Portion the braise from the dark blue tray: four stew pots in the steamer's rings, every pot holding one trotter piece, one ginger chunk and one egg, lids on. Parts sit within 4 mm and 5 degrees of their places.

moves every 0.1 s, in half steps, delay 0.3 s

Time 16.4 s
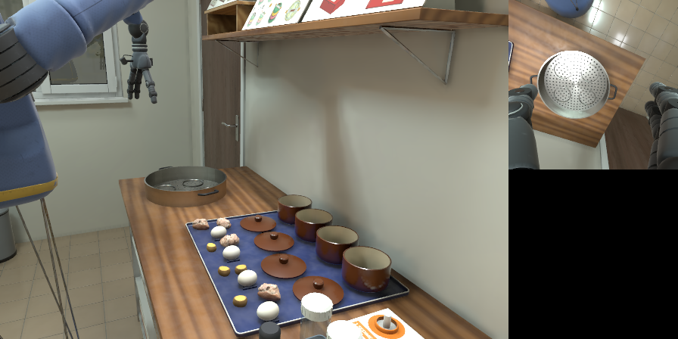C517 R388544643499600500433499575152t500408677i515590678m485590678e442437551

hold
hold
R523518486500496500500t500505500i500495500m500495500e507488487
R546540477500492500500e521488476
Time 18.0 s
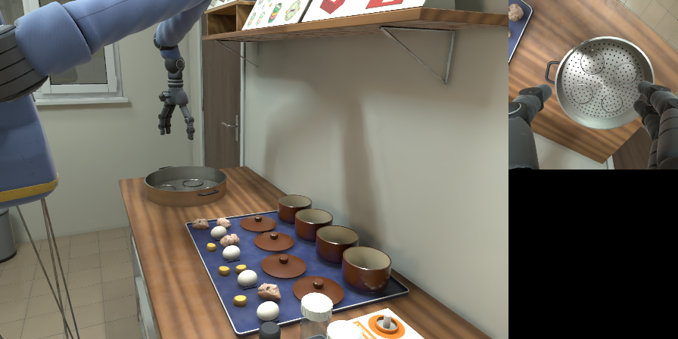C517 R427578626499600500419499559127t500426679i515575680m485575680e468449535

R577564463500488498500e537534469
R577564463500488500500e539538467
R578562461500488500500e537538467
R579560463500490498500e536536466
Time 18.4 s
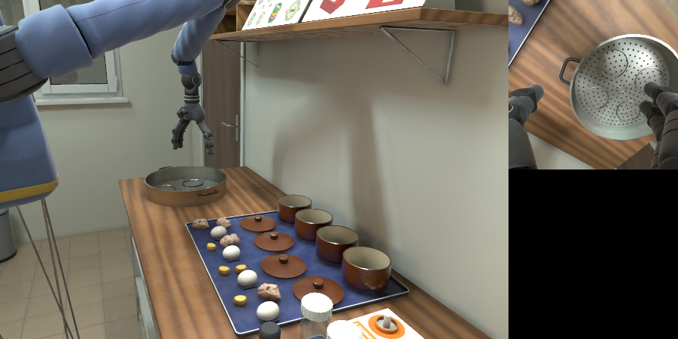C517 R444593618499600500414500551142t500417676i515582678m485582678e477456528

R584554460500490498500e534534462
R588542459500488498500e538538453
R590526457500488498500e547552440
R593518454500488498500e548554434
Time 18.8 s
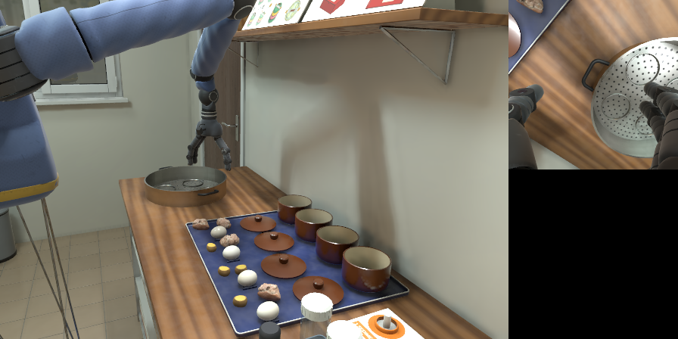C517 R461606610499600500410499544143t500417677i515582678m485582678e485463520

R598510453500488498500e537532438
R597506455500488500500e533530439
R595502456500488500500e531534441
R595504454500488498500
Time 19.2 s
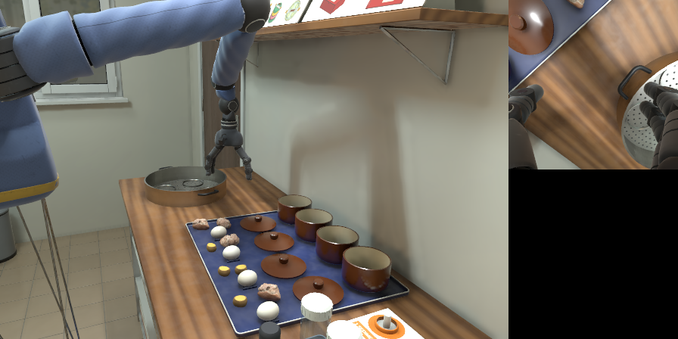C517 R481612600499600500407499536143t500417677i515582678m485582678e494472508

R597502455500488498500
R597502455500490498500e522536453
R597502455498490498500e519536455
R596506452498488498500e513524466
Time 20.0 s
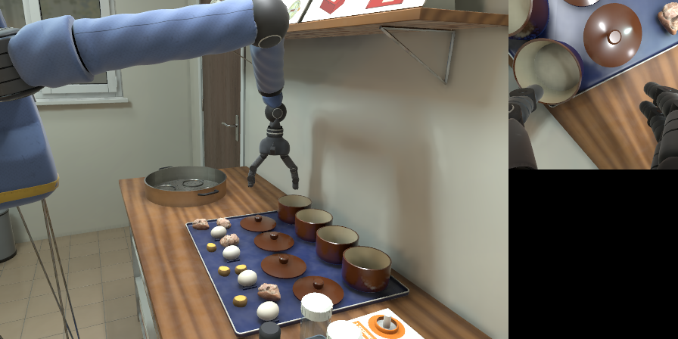C517 R523615581499600500402499518143t500417677i515582678m485582678e504481485

R536496483
hold
hold
hold
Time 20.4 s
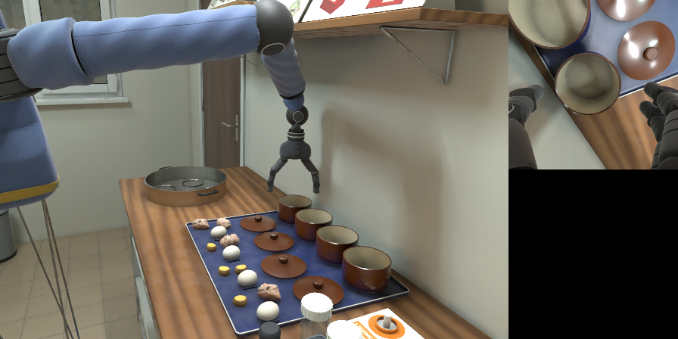C517 R540616573499600501401499512143t500417677i515582678m485582678e506485479

hold
hold
R496496501
R493494503
R493494503
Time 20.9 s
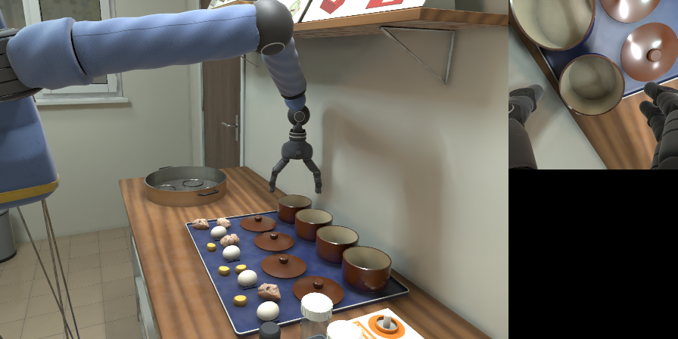C517 R540616573500600501401500512143t500417677i515582678m485582678e506485478

hold
hold
R499522506t500503500i500499500m500499500
R502550511t500508502i500494502m500494502
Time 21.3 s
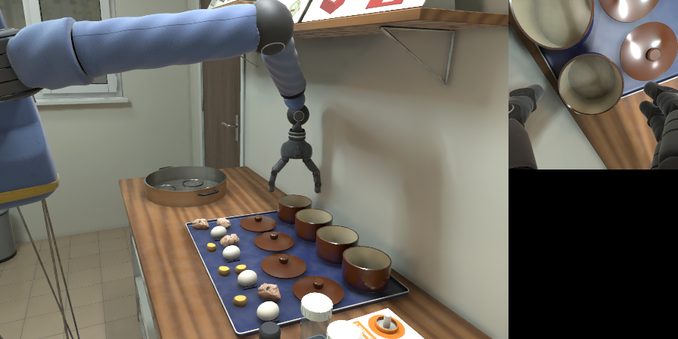C517 R540616573500600501401500512143t500417677i515582678m485582678e506485478

R502568511t500503500i500496500m500496500
R503566507t500507502i500493502m500493502
R500554502500500500500t500515502i500488502m500488502
R496534499t500501500i500498500m500498500
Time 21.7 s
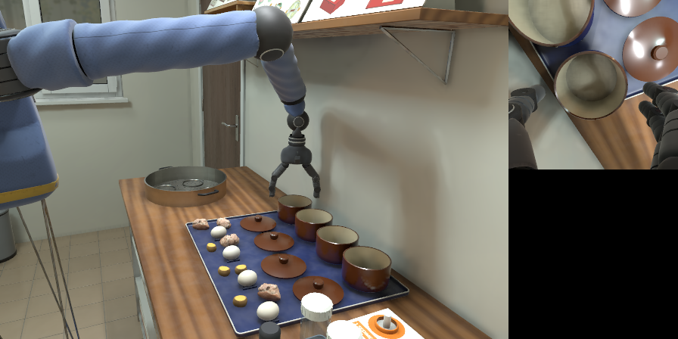C517 R540623575500600500401500512136t500421677i515579678m485579678e506489481

R494516499t500505501i500494501m500494501
Rt500490497i500507498m500508498
Rm500506499
Rt500491497
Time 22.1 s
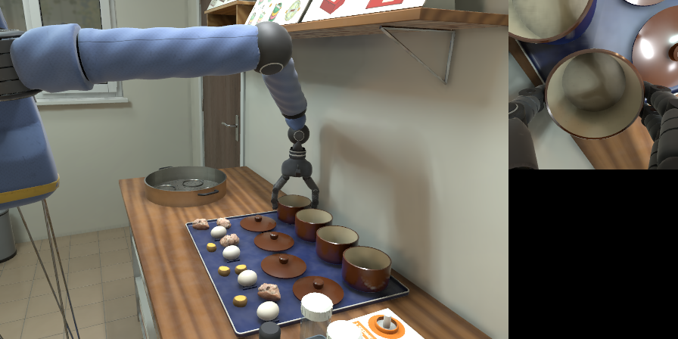C517 R541633575499600500401499512122t500427678i515572680m485572680e506496484

Rt500506499i500497499m500498499
Rt500517501i500488500m500490500
Ri500488500m500489500
Rt500507501i500488500m500489500
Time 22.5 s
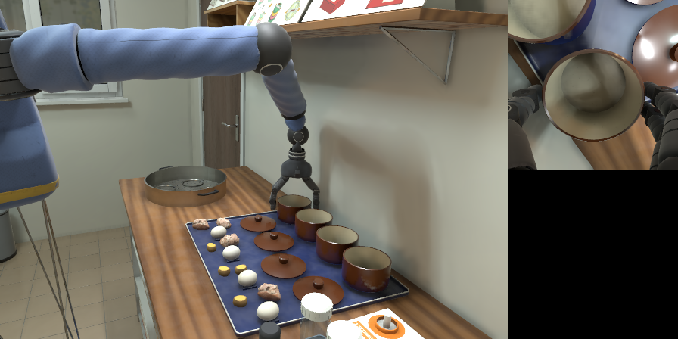C517 R540634575499600500401499512136t500419676i515578678m485577679e506497484

Rt500498501i500497501m500499500
Rt500507502i500491502m500494501
Rt500518502i500486502m500489502
Rt500521501i500484501m500486501
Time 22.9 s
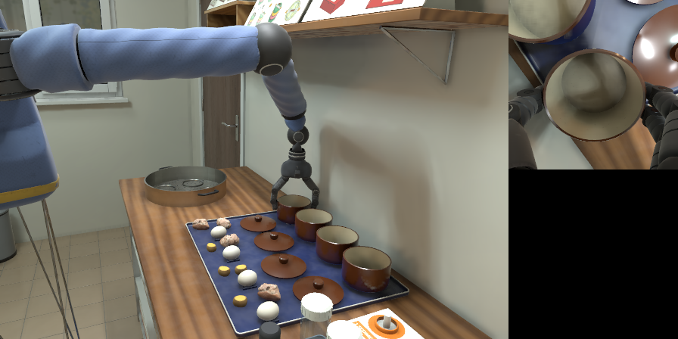C517 R540634575499600500401499512118t500429676i515570677m485569678e506497484

R498494500t500522501i500481501m500484501e498500512
R498472500
R496446501m500483501
R493414503
R486398507
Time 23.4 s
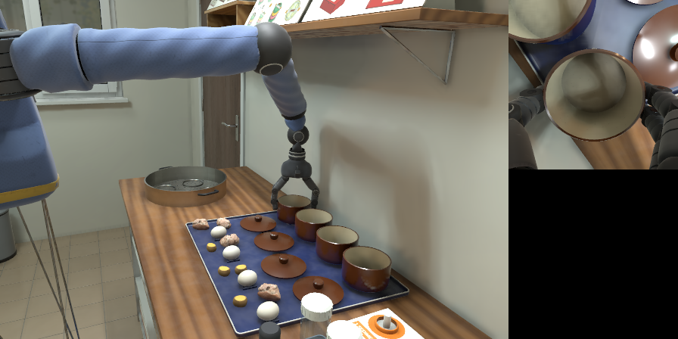C517 R541634575499600500401499512116t500430677i515569678m485569679e506496485

R467406530e490456520
R442434551e485468542
R422464570e484486558
R415484574e485504564
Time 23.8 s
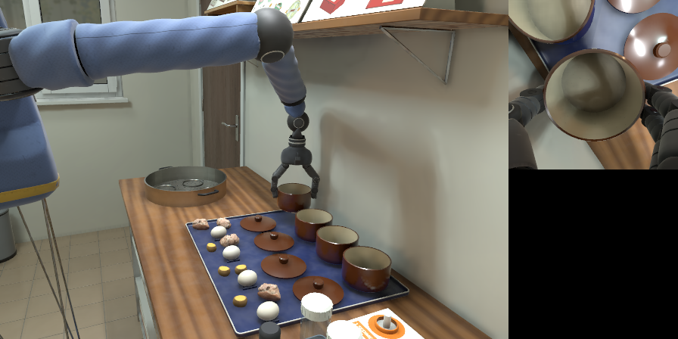C517 R540619576500600501401500512116t500430677i515569678m485569679e506488481

R415494574e482506568
R413496574
R411494576
R413496574
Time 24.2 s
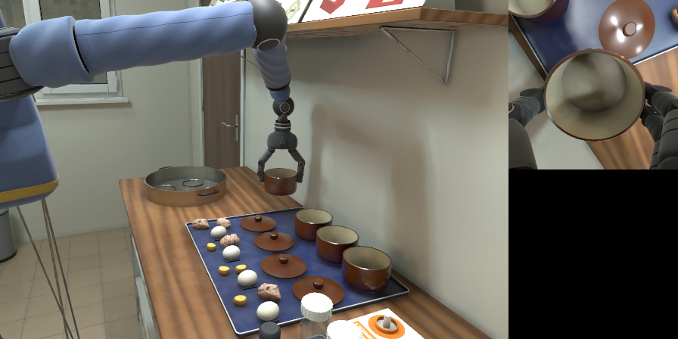C517 R526610589500600500401500512116t500430677i515569678m485569679e503483490

R413498576e472512576
R413496576e467508579
R413494576
R413496574
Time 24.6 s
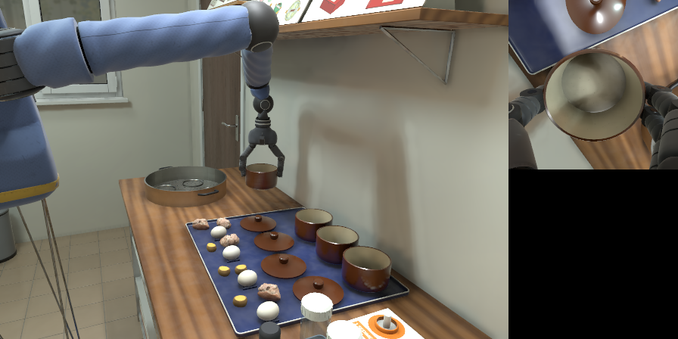C517 R508611605500600500401500512116t500430677i515569678m485569679e498484504

R413496574
R413496574e455510581
R413496574
R413494576
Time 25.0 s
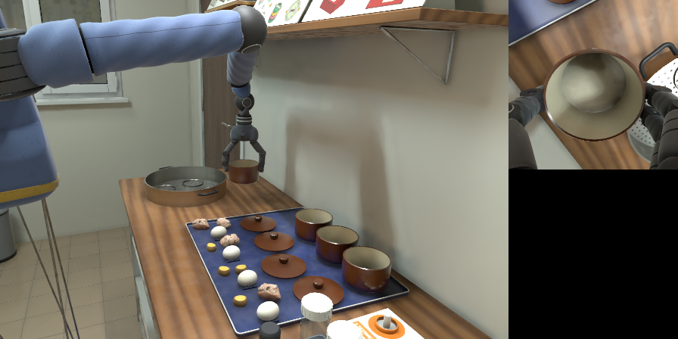C517 R490611621500600500401500512116t500430677i515569678m485569679e491485519

R415496574
R413496576
R413496574e437514577
R413496576e431512578
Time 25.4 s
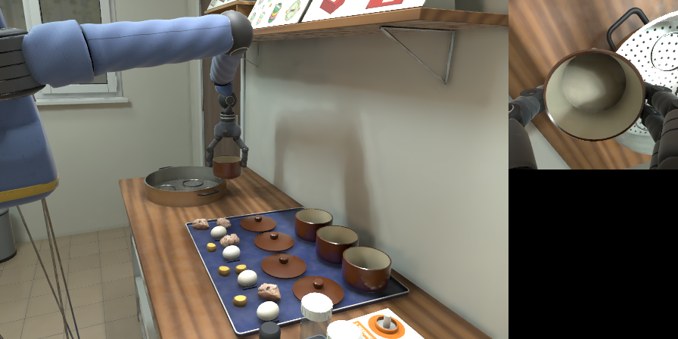C517 R473611637499600500401499512116t500430677i515569678m485569679e482487535

R413496574e427516577
R411496574e423522576
R413496574e417520575
R418496573e414520572
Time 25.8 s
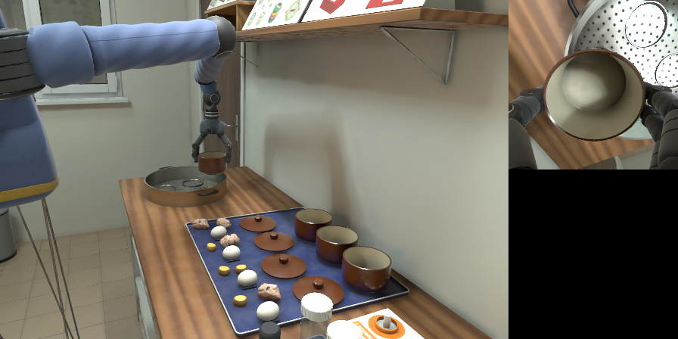C517 R455611653499600500401499512116t500430677i515569678m485569679e469489551

R428496561e425518558
R443496548
R468496526
hold
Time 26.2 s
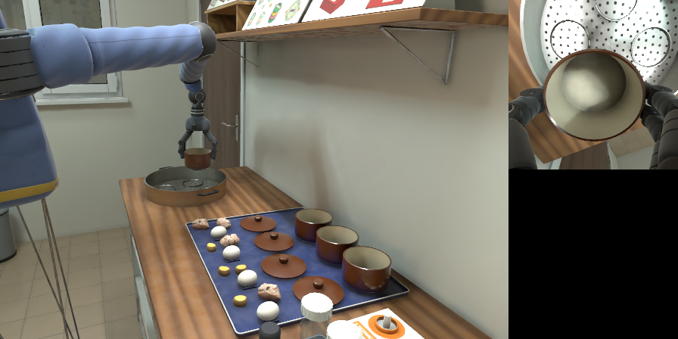C517 R438611669499600499401499512116t500430677i515569678m485569679e453492566

hold
hold
hold
hold
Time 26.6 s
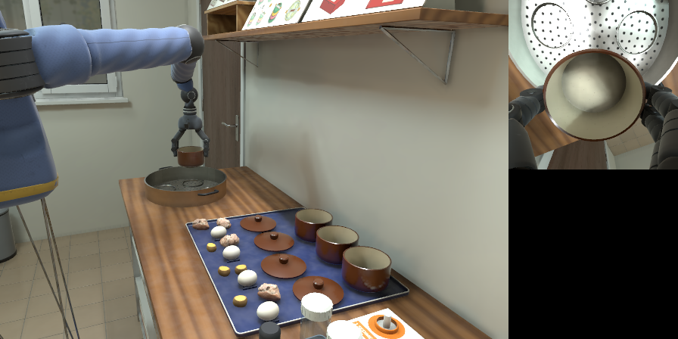C517 R430611675500600499401500512116t500430677i515569678m485569679e444494572

R496494497
R499496496
R499496496
hold
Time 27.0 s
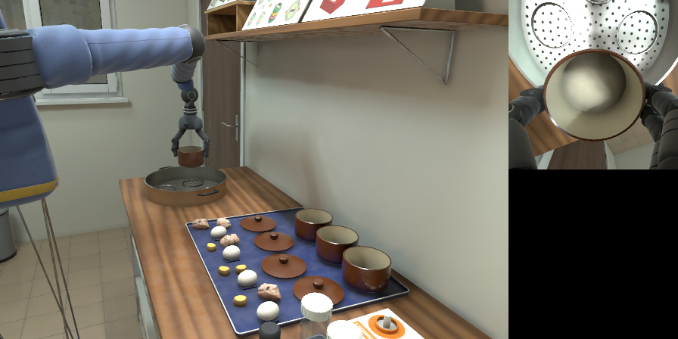C517 R430611675499600500401499512116t500430677i515569678m485569679e445494571

hold
hold
R500522498
R502550498
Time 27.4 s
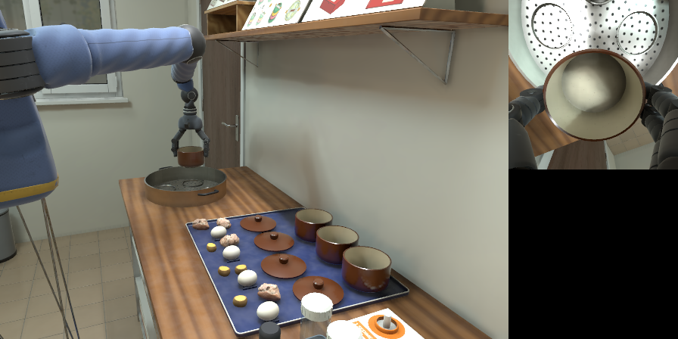C517 R430611675499600500401499512116t500430677i515569678m485569679e445493571

R502572498
R502576500
R498568498
R498548498
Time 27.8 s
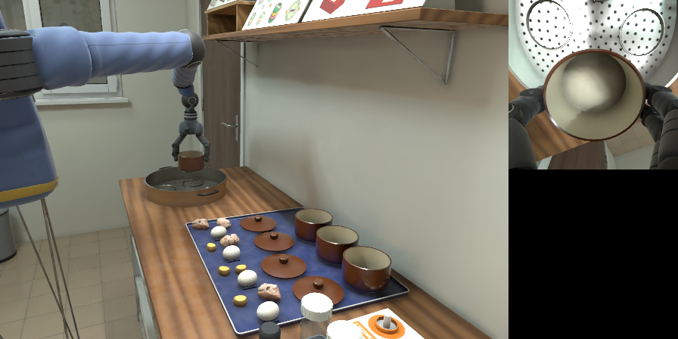C517 R431618675499600500401499512116t500430677i515569678m485569679e445497572

R498526498
R496516497
R496506499
hold
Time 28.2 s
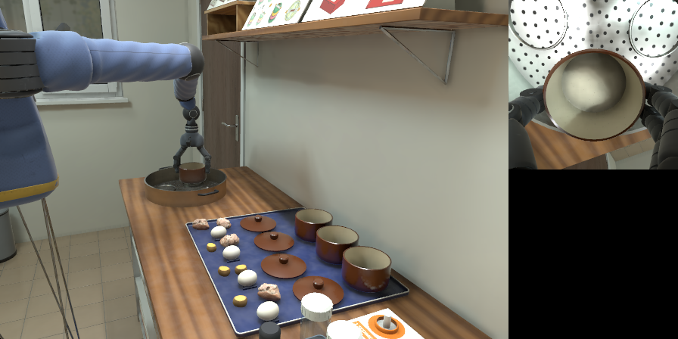C517 R432632675499600499401499512116t500430677i515569678m485569679e444507573

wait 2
R498498498t500510501i500490501m500491501
Rt500499500i500500501m500500501
Rt500498500i500502500m500502500
Rt500498500i500503500m500503500
Rt500497500i500503500m500503500
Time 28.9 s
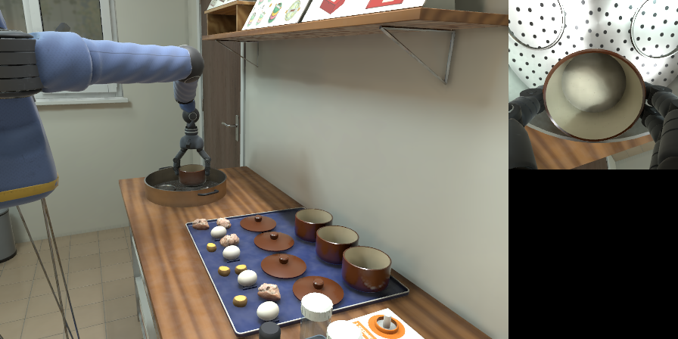C517 R431634675499600500401499512119t500429677i515571678m485570679e443509573

Rt500492500i500508500m500508500
Rt500492500
hold
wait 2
R498478500e493488505
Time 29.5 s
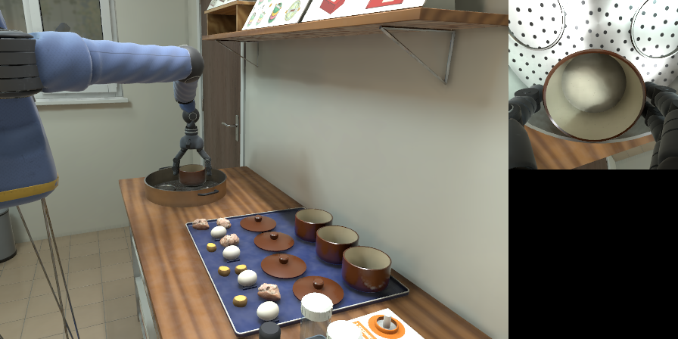C517 R431634675499600500401499512136t500420677i515579678m485578679e443509573

R498444500e500462502
R509422488e515454489
R527424467e541456472
R548446445e560462455
R566472428
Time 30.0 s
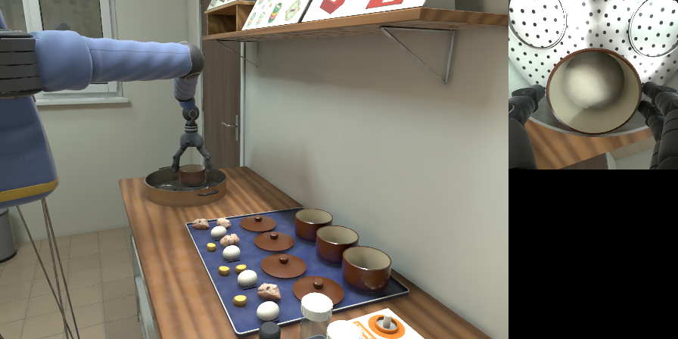C517 R431629675499600500401499512138t500419677i515579678m485579679e444505573

R572496417
R577496416
R575498415
R572498417e565492432
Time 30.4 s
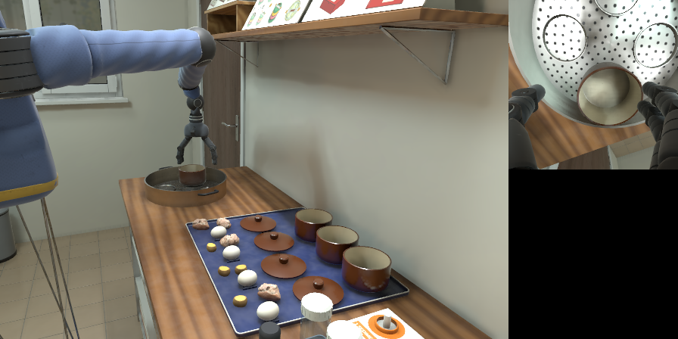C517 R440618665500600500401500512138t500419677i515579678m485579679e457496563

R572498417498500500500e559490432
R574498417e555490432
R574498419e553496429
R574496417e552494425
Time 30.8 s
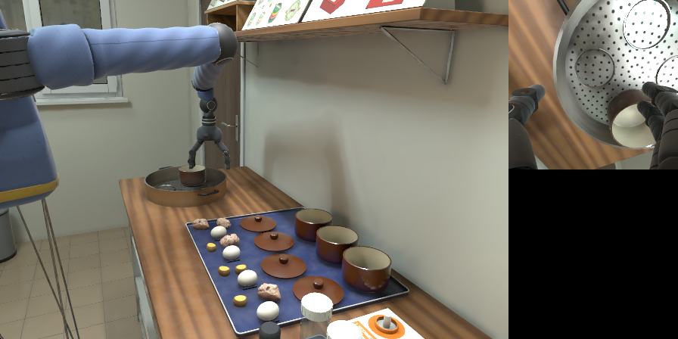C517 R456618648500600501401500512138t500419677i515579678m485579679e474493547

R572498417e548496426
R572498417e544496425
R574498419e540494426
R574498417
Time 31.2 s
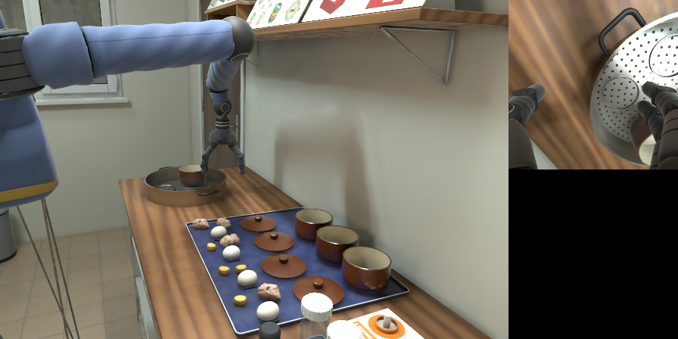C517 R472618630500600500401500512138t500419677i515579678m485579679e486490530

R572498419
R574498417
R572496417e527496428
R572498417e525496428
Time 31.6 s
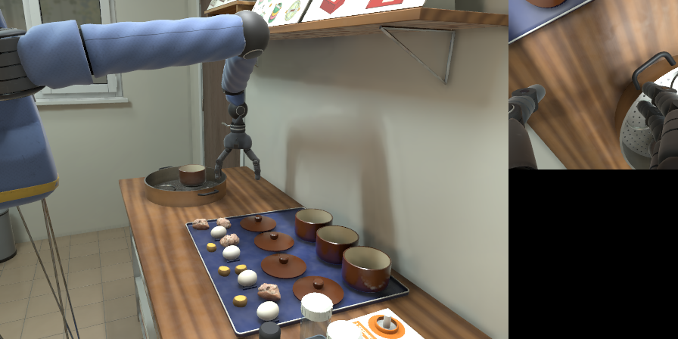C517 R488618613500600500401500512138t500419677i515579678m485579679e495488513

R572498419e523500429
R574498419e520502431
R574498417e518504432
R572496419e514498433
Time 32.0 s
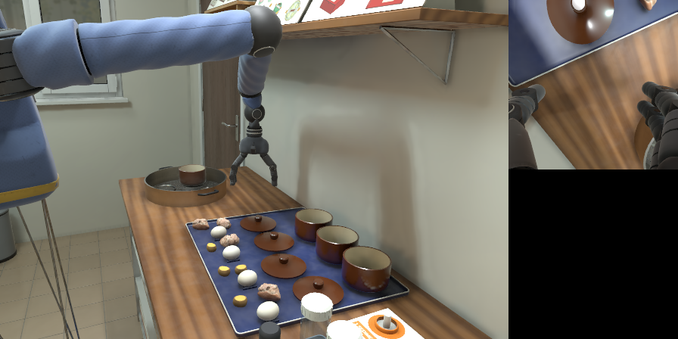C517 R504618595500600500401500512138t500419677i515579678m485579679e502487496

R572496419
R572498417
R574496417
R574498419
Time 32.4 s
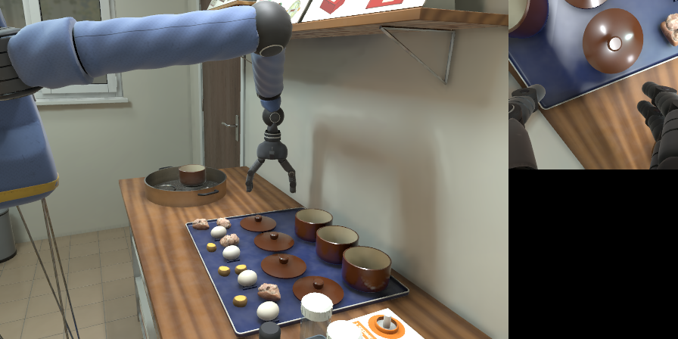C517 R520618578499600500401499512138t500419677i515579678m485579679e505485480

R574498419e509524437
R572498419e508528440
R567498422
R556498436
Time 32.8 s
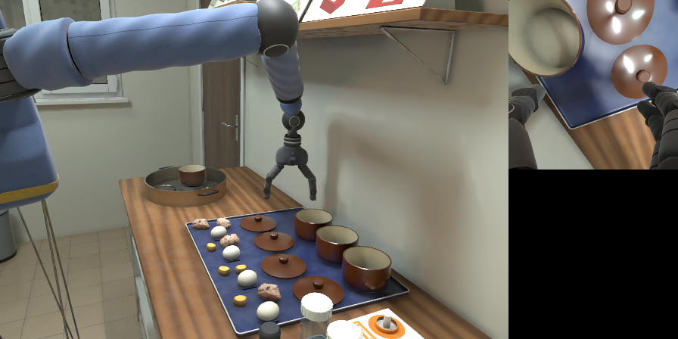C517 R536618560499600500401499512138t500419677i515579678m485579679e508486465

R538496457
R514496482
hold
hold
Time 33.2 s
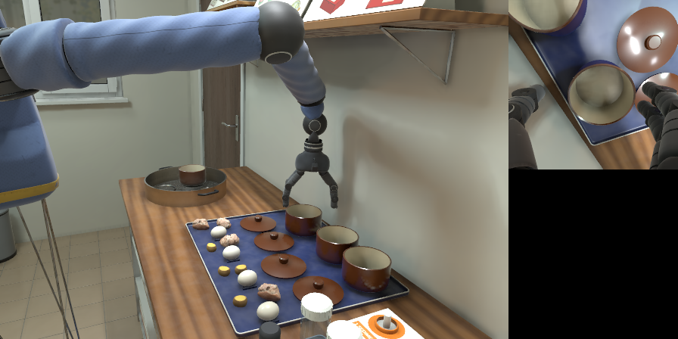C517 R551619544499600500401499512138t500419677i515579678m485579679e509489453

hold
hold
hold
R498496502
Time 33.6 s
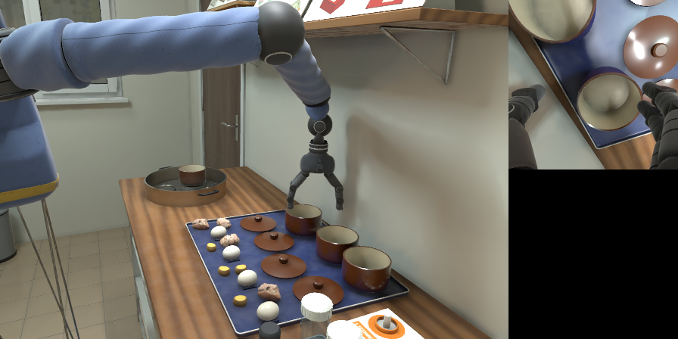C517 R553619542500600500401500512138t500419677i515579678m485579679e509490452

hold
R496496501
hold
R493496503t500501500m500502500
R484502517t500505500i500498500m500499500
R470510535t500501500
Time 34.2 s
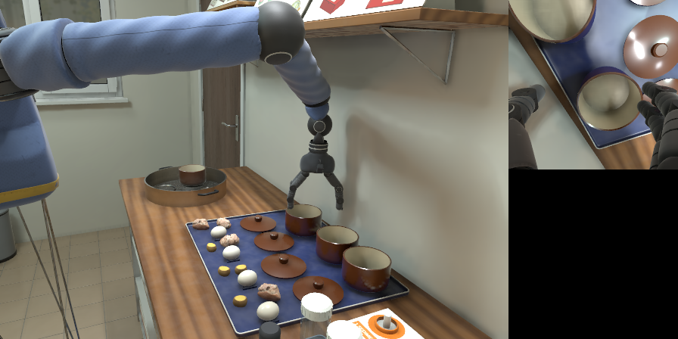C517 R553619542500600500401500512138t500419677i515579678m485579679e509490452

R462522545t500506501i500496501m500496501
R462532545t500511502i500492502m500492502e501520545
R476544528t500515502i500490502m500490502
R488550508t500495499i500502499m500502499
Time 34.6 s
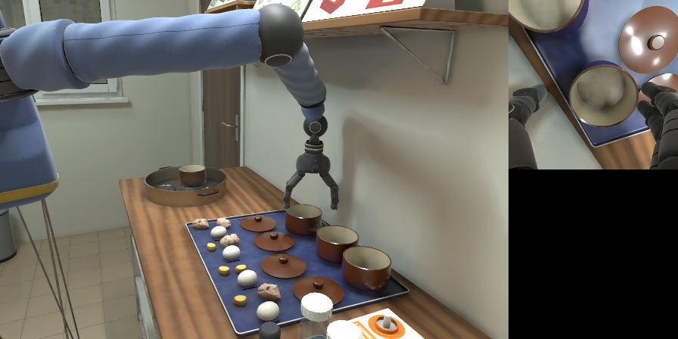C517 R549621547500600500401500512134t500422677i515578678m485578679e509490455

R496544497t500490498i500506498
R496534497t500490498i500507498m500507498
R498514500t500496499i500504499
Ri500501500
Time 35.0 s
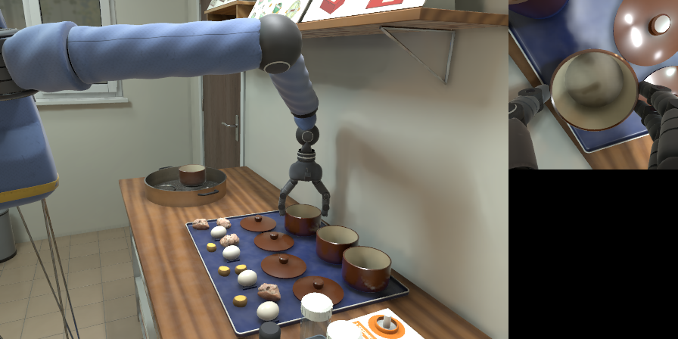C517 R546630552500600500401500512124t500426678i515573679m485573680e509495461

Rt500501500
hold
Rt500506500i500496500m500497500
Rt500512500i500488500m500489500
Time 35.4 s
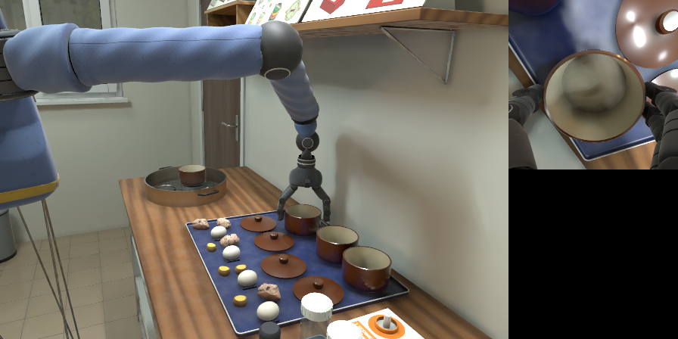C517 R546634552500600500401500512136t500420677i515578678m485578678e509498462

Rm500489500
Rt500508500i500489500m500489500
Rt500495500i500499500m500501500
Rt500503502i500495501m500496501
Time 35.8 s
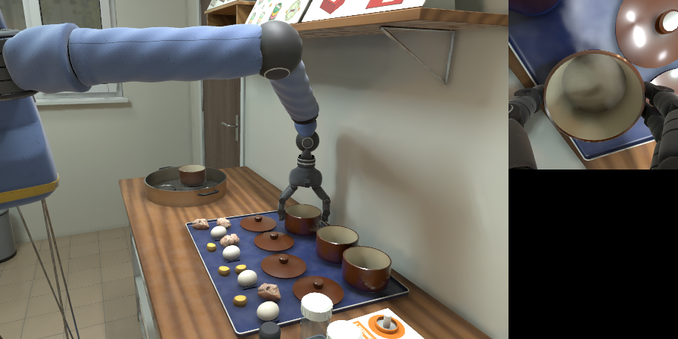C517 R546634552500600500401500512121t500428677i515571678m485572678e509498462

Rt500513503i500489502m500490502
Rt500520502i500483501m500484501
R496492501
R496472501t500521500i500481500m500482500
R498444502t500520501
R496412501e496456491
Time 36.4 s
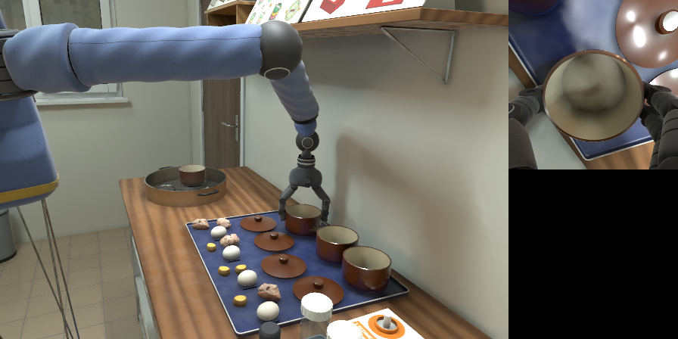C517 R546634552500600500401500512118t500428677i515569678m485568679e509498462

R485396505i500481501e495450495
R456408524e495460505
R428434542e495472524
R409468553e497490536
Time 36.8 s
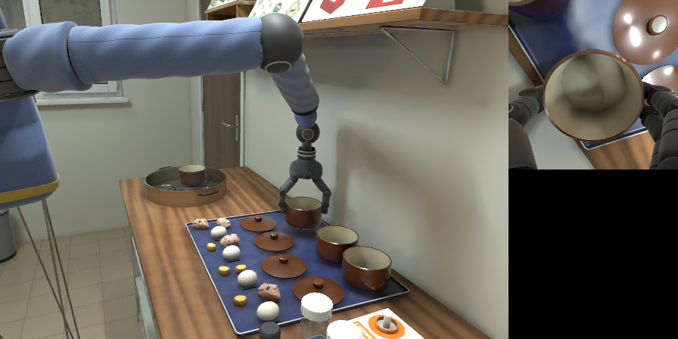C517 R546624552500600500401500512117t500429677i515568678m485568678e509492459

R404486560e497498544
R398498559e496502548
R398496559e495504552
R398494559e495506554
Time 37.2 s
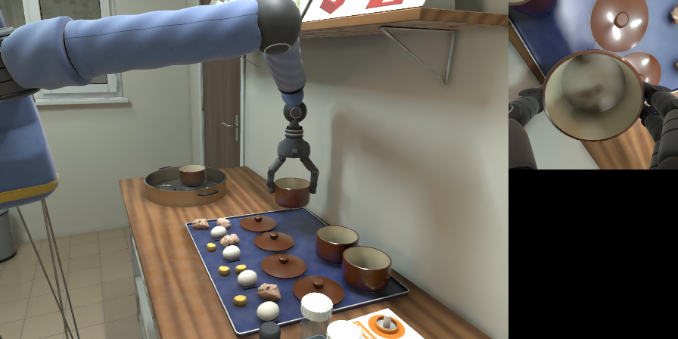C517 R533610559501600500401500512117t500428677i515568678m485568678e508485461

R396494558e494508558
R398494559e491506562
R398496559e489506563
R398498557e486506567
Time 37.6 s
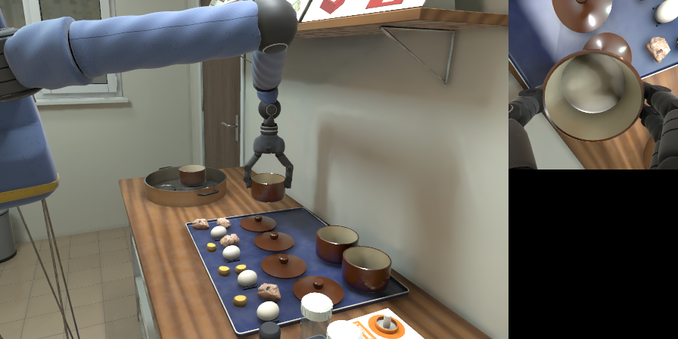C517 R513611572500600500401500512117t500428677i515568678m485568678e507484472

R398496559e486510567
R398494559e483510570
R400496559e478508575
R400496559e476508575
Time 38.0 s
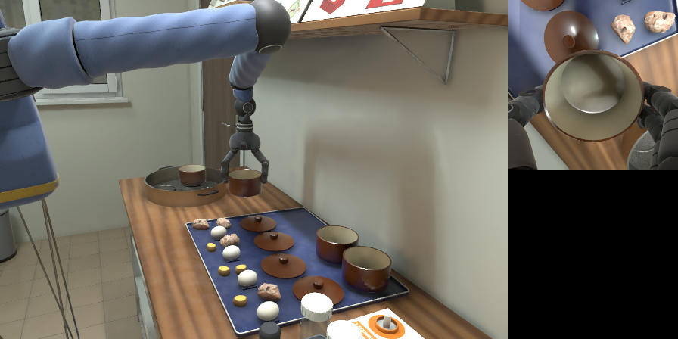C517 R492611584500600500401500512117t500428677i515568678m485568678e504485485

R398496559e472506578
R398494559
R398496557
R398494559
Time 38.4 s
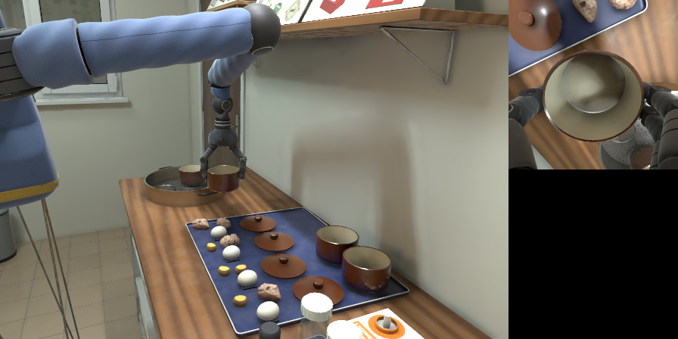C517 R471611597500600500401500512117t500428677i515568678m485568678e500486501

R400496557e452488586
R400496559e443468588
R405496556e445480580
R415500546e456502564
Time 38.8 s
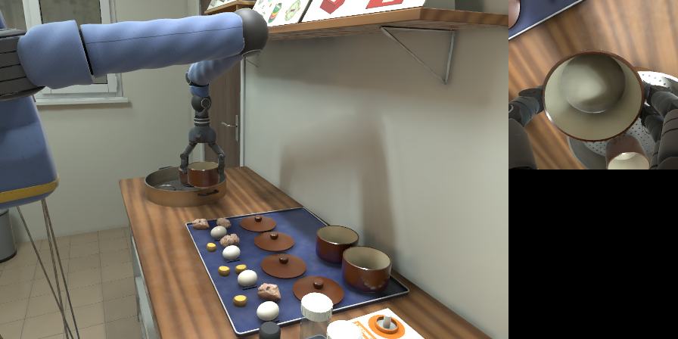C517 R450611609500600500401500512117t500428677i515568678m485568678e492487518

R433508537
R458538524
R477570514
R489580504
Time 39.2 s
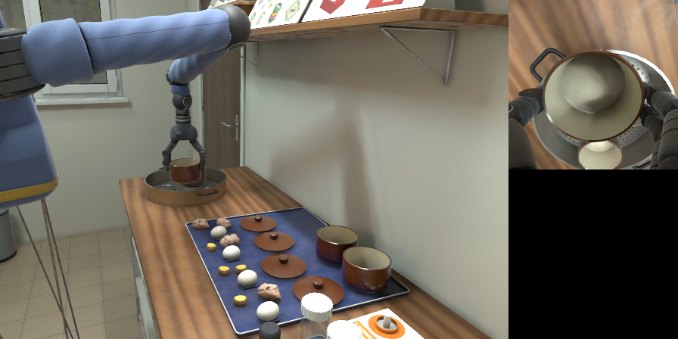C517 R431611621500600499401500512117t500428677i515568678m485568678e481483535

R496568501e498548512
R496538497
R496510499
hold
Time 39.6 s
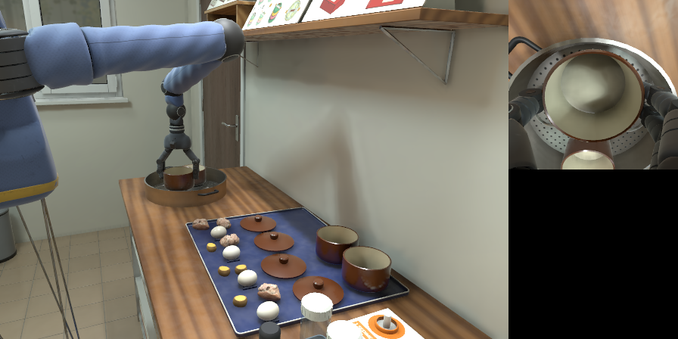C517 R425623624500600499401500512117t500428677i515568678m485568678e477493542

hold
R498508502
R497520504
R496522501
